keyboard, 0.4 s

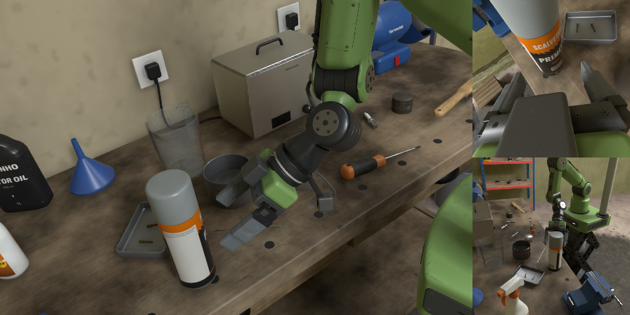R -81 440 462, -79 61 -8, -9 1 100, 94. Camera 551, -9 57 82, 99 15 0

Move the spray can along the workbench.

> a6 r8 s6 j5
